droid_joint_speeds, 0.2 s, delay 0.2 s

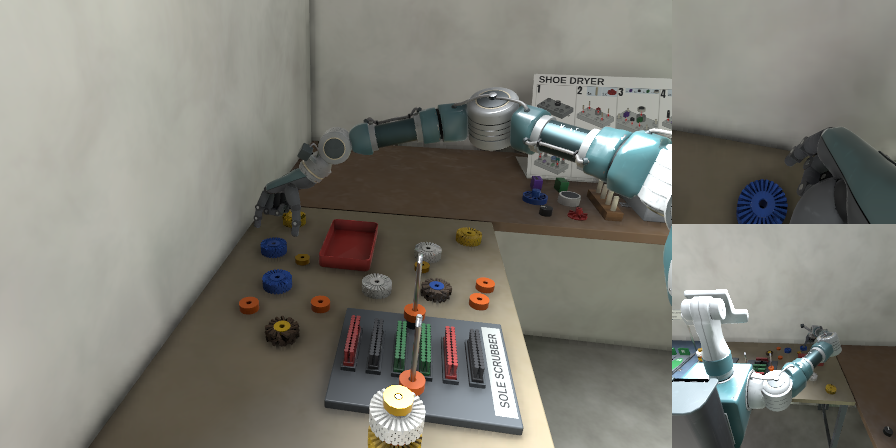R joints 99 44 -119 52 116 -34 24, 755 -334 59, 11 36 -93, 96 -29 0, 55, tips 16 -1 125, 15 94 126, 6 43 74, -10 40 66, -21 39 60. Torso joints 591. Base. Camera 501 574 538, 12 -88 -45, -99 -14 1

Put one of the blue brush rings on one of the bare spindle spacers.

[-0.15, -0.04, 0.04, -0.05, -0.02, 0.10, -0.01, 0.50, 0.002, 0.007, 0.000, 0.000, -0.014, 0.000, 0.000, 0.000, 0.000, 0.000, 0.000, 0.000, 0.000, 0.000, 0.000, 0.000, 0.000, 0.000, 0.00]
